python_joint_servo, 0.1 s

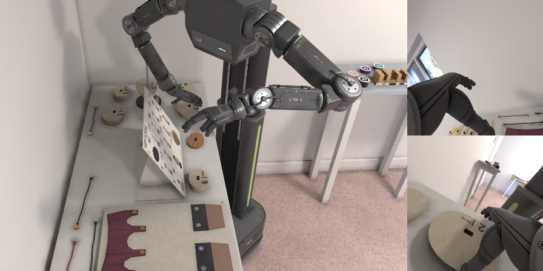R joints 10 62 -104 101 64 -37 -88, -54 -293 43, -21 -22 -95, -74 68 0, 81, tips 13 -31 89, 18 110 90, 3 111 91, -10 111 88, -26 105 70. L joints -20 65 10 133 39 -27 41, 471 260 442, 50 -35 -79, -81 14 -57, 81, tips 13 10 103, 20 -89 104, 5 -89 105, -8 -33 56, -18 -33 50. Torso joints 902. Base. Camera 1152 876 1124, -60 -52 -60, -68 74 4
right.servo_j([0.168, 1.076, -1.817, 1.758, 1.121, -0.641, -1.539])
right.gripper.move(0.081)
right.move_thumb(0.013, -0.031, 0.089)
right.move_index(0.018, 0.110, 0.090)
right.move_middle(0.003, 0.111, 0.091)
right.move_ring(-0.010, 0.111, 0.088)
right.move_little(-0.026, 0.105, 0.070)
left.servo_j([-0.350, 1.142, 0.182, 2.325, 0.674, -0.480, 0.712])
left.gripper.move(0.081)
left.move_thumb(0.013, 0.010, 0.103)
left.move_index(0.020, -0.089, 0.104)
left.move_middle(0.005, -0.089, 0.105)
left.move_ring(-0.008, -0.033, 0.056)
left.move_little(-0.018, -0.033, 0.050)
torso.move(0.902)
base.move(0.000, 0.000, 0.000)

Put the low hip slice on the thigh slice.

right.servo_j([0.165, 1.055, -1.817, 1.725, 1.137, -0.633, -1.554])
right.move_ring(-0.010, 0.110, 0.089)
right.move_little(-0.026, 0.106, 0.070)
left.move_thumb(0.013, 0.010, 0.104)
left.move_ring(-0.009, -0.033, 0.055)
left.move_little(-0.017, -0.033, 0.050)
base.move(0.000, 0.000, 0.001)
